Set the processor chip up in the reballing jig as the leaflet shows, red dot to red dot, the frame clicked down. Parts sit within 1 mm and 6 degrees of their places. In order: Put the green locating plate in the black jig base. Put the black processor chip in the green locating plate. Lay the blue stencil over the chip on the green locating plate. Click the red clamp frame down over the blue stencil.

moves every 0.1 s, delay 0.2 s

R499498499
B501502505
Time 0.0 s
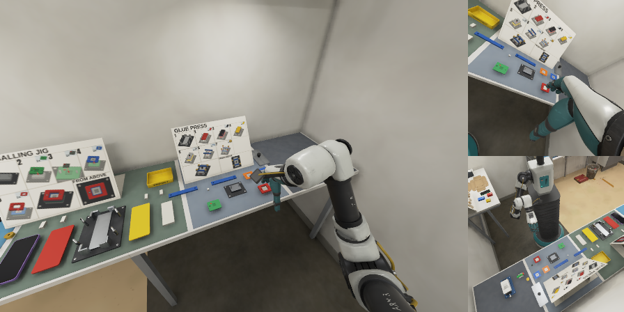C537 R531606338500600500482500598096t515488623i521606624m504606625r487607622l472604602e579615285

B502506516
B504511532
B507516548
B508520560
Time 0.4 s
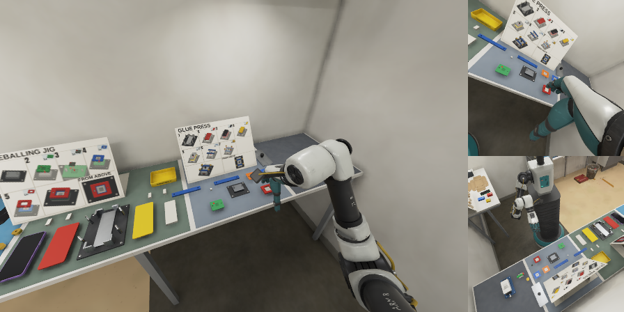C537 R530606338499600500482500598096t515488623i521606624m504606625r487607622l472604602e579615285

B509524569
R498499500 B509526573
B509525571
B508522565
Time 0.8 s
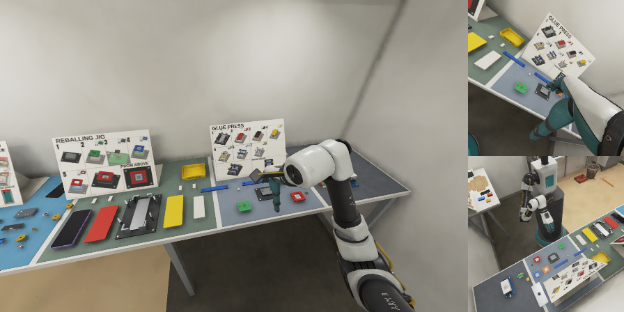C537 R530605338500600500482500598096t515488623i521606624m504606625r487607622l472604602e581616283

B508520558
B506515544
B504509527
B501504512
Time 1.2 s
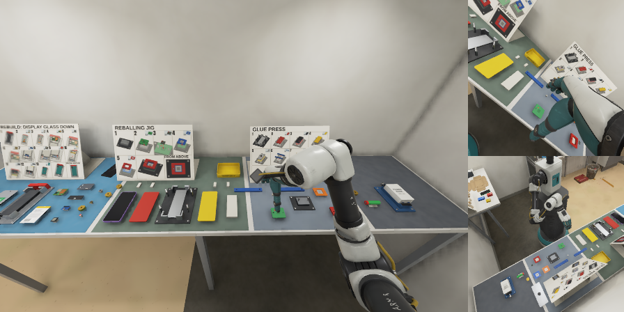C537 R531605337500600500482500598096t515488623i521606624m504606625r487607622l472604602e582615284

hold
hold
hold
hold
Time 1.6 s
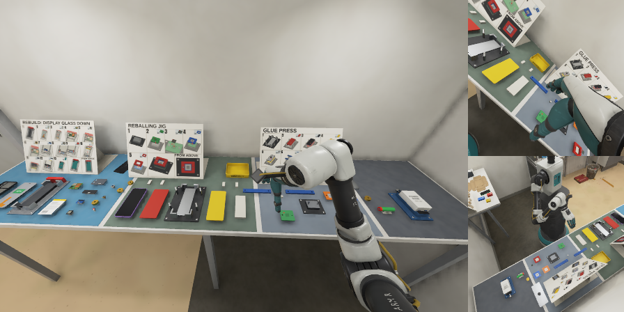C537 R531606337500600500482500598096t515488623i521606624m504606625r487607622l472604602e581615285

hold
hold
hold
hold
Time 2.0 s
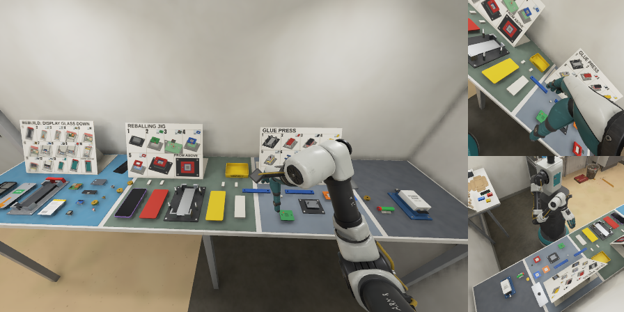C537 R531606338500600500482500598096t515488623i521606624m504606625r487607622l472604602e579615285

hold
Ri499500500m500491500r500498500
Ri497500500m500470494r500475500l501490505
Ri495500500m501447474r501445484l504460505
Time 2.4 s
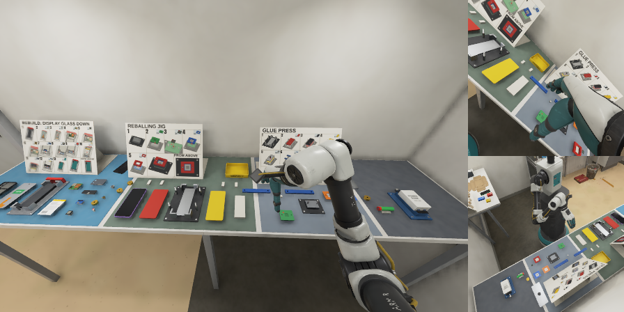C537 R531606338500600500482500598096t515488623i521606624m504606625r487607622l472604602e579615285

Ri495500500m502450454r502441458l507438483
Rm502471458r502463446l506449456
Rr501488463l503477457
Rm500499492r501499485l500498476
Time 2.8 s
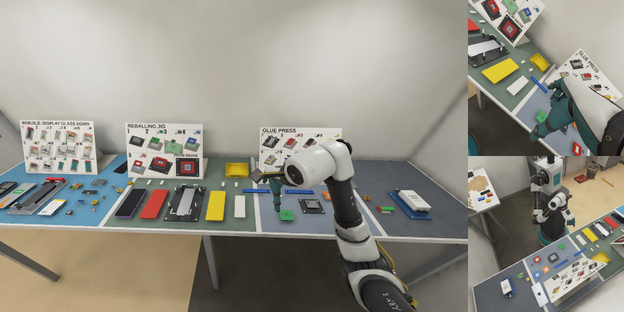C537 R531606338500600500482500598074t515488623i516605624m505547589r489544592l477549598e579615285

Rr500501497l500501492
Rm500500499r500500498l500500496
Rr500500499
hold
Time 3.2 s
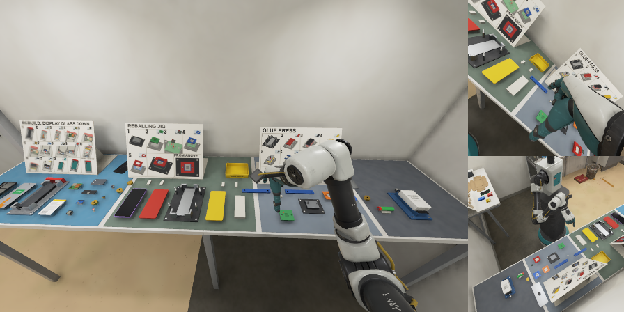C537 R531606338500600500482500598072t515488623i515605624m506544575r490541567l478539562e579615285

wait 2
R498498499500500501500
R496498499
R495499499500501503500
R494499499500501504500
R493499499500501505500
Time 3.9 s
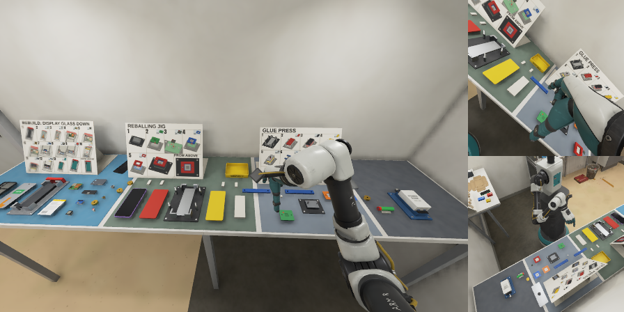C537 R530605338498600500482500598072t515488623i515605624m506544575r490540566l478539560e579615285

R491499499500502506500
R489499498499502508500
R488498498499502509500
R487498498499502511500
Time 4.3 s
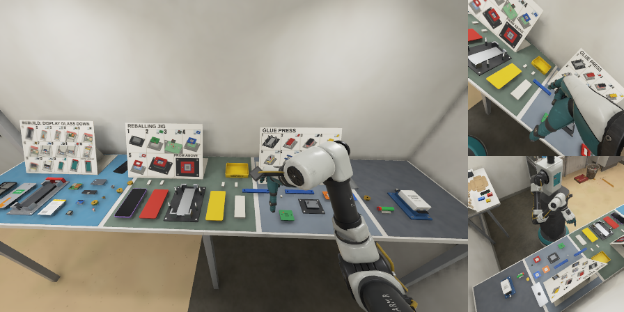C537 R527606338492600500484499599072t515488623i515605624m506544575r490540566l478539560e579616285

R486497497498503512500
R485497497498503513500
R484496497497504514500
R482496496496504516500
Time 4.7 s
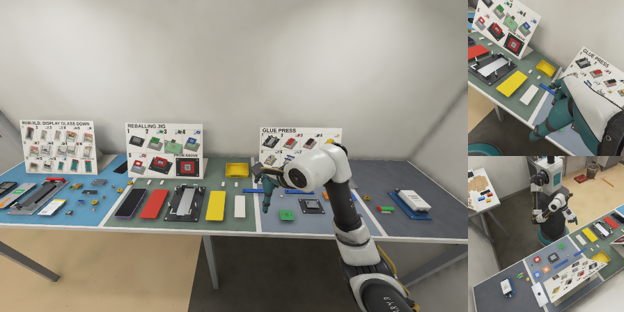C537 R522605337478597498487499599072t515488623i515605624m506544575r490540566l478539560e580617283

R481494495495504517500
R481493495495505518500
R481491495493505520500
R481490494492505521500
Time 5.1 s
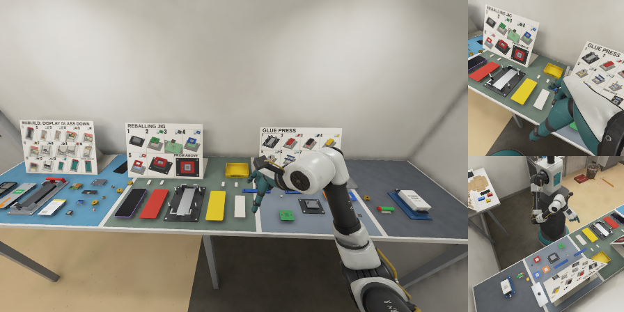C537 R514603335455589494493503600072t515488623i515605624m506544575r490540566l478539560e580618282

R481488494491506522500
R481487494489506523500
R482485493487507525500
R483483493486507526500
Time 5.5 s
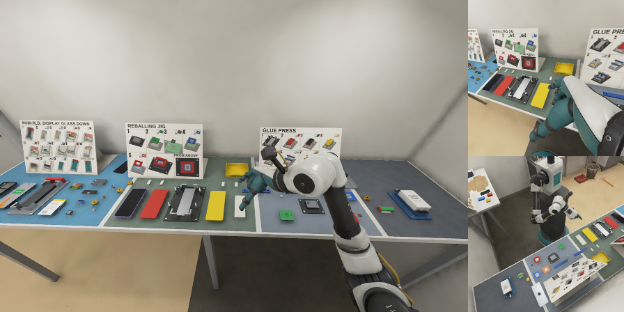C537 R507600334434574490498512599072t515488623i515605624m506544575r490540566l478539560e580620279

R485480494484507527500
R487479495482507528500
R489477496480507529500
R492476497478507529500
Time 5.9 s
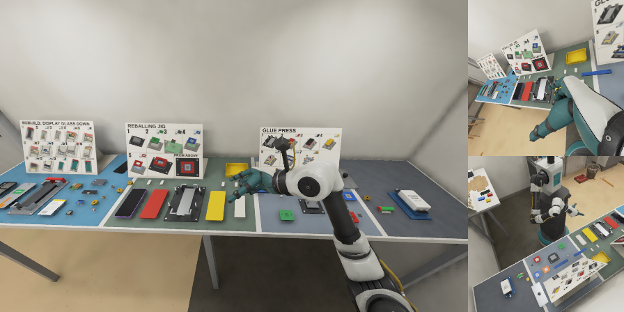C537 R499591331409539485500534594072t515488623i515605624m506544575r490540566l478539560e581621276

R495475499476506530500
R499474501474506531500
R503474503472506532500
R506475506470506533500
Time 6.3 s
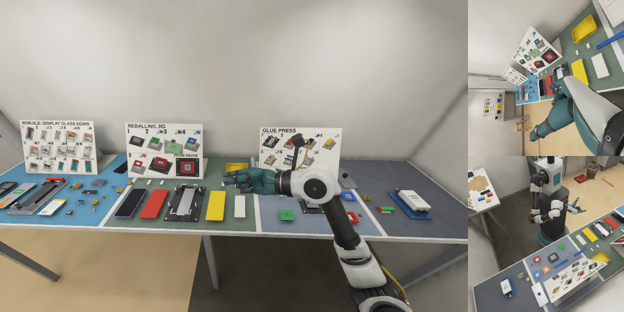C537 R496582330401501488491557582072t515488623i515605624m506544575r490540566l478539560e582623272

R510477509468505533500
R514479511467505534500
R518481514465504535500
R522484517463503536500
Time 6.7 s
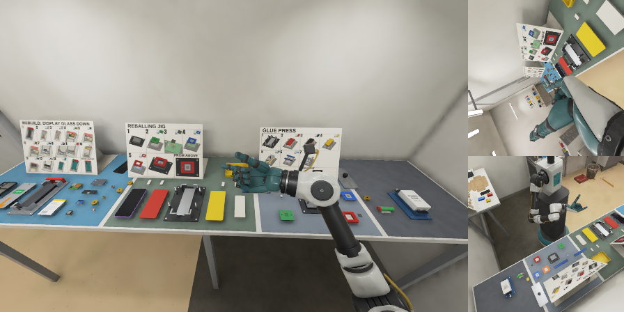C537 R500569334413452508462577550072t515488623i515605624m506544575r490540566l478539560e583625268

R525488520462502537500
R528493522462502538500
R532497523461501540500
R535500522460498541500
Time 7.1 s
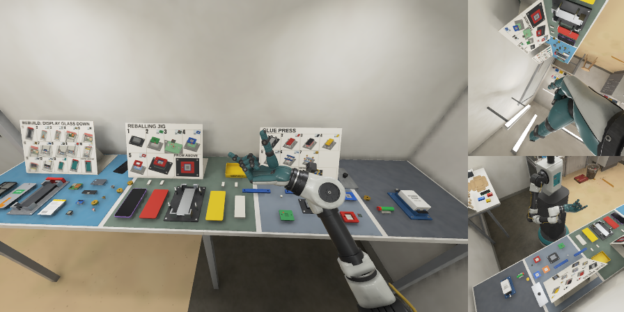C537 R511563343445429543426566514072t515488623i515605624m506544575r490540566l478539560e584626264

R534502518463495540500
R530501513468493537500
R527502510472492534500
R525504510474492532500
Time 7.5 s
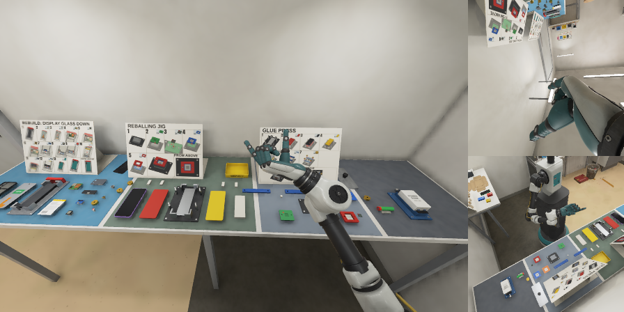C537 R526564353478442578403518486072t515488623i515605624m506544575r490540566l478539560e586626258

R524508512474492531500
R524511513473492532500
R523515513473492531500
R521519513473492531500
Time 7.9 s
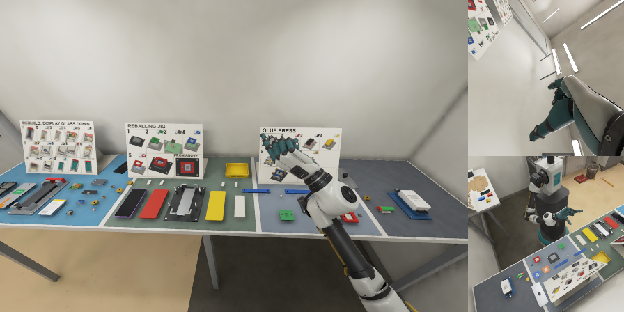C537 R537568359488468594408467478072t515488623i515605624m506544575r490540566l478539560e589626255

R519523513472492531500
R516526512471492531500
R514529511471492531500
R511532509471493530500
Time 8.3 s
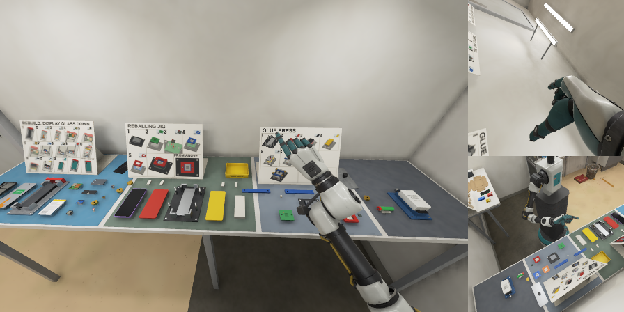C537 R546578364483502599434426490072t515488623i515605624m506544575r490540566l478539560e592624251

R508535508470493530500
R504536505470493530500
R502537503470493530500
R499537501470493529500
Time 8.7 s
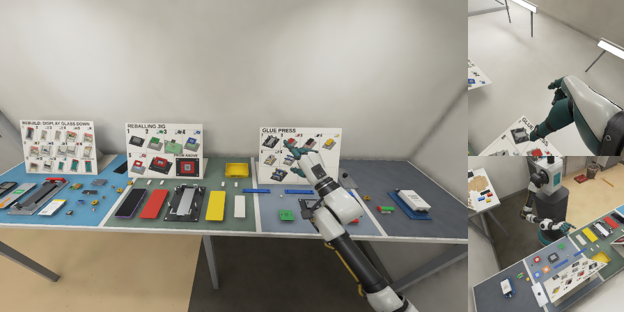C537 R551593367466531589470407520072t515488623i515605624m506544575r490540566l478539560e595623248

R497537502468494526500
R495529506471497516500
R495517511477500503500
R496508512482502494500
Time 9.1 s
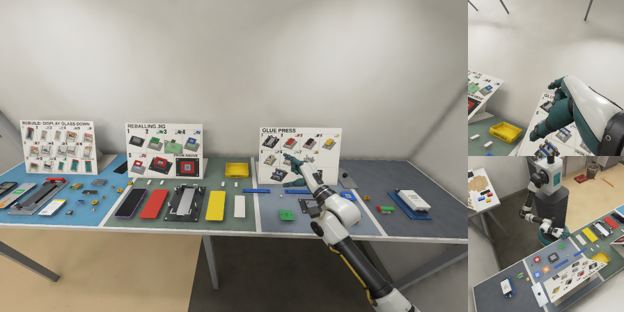C537 R550609367443547567500418558072t515488623i515605624m506544575r490540566l478539560e596622245

R498504511484502491500
R499503508485502491500
R501502506485502491500
R502501503486503491500
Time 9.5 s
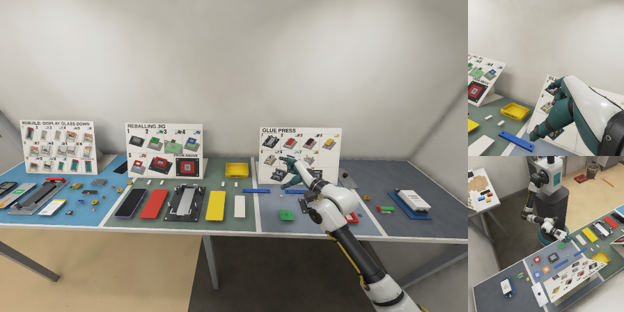C537 R549614371448566554497436576072t515488623i515605624m506544575r490540566l478539560e594623252

R503499501486503492500
R503499499486502492500
R504498498486502492500
R506499497487503491500
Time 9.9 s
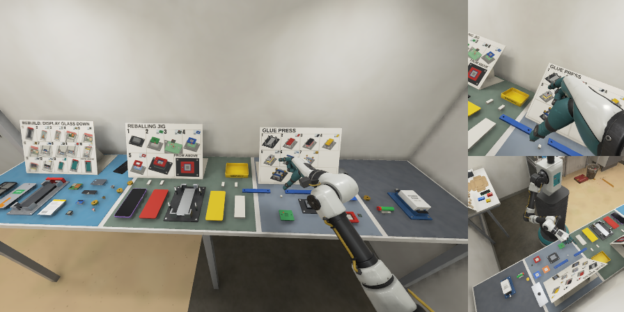C537 R551615372458581541494452588072t515488623i515605624m506544575r490540566l478539560e591623259

R508502496488505490500
R509507496489506488500
R510511495489507487500
R510514494489507486500
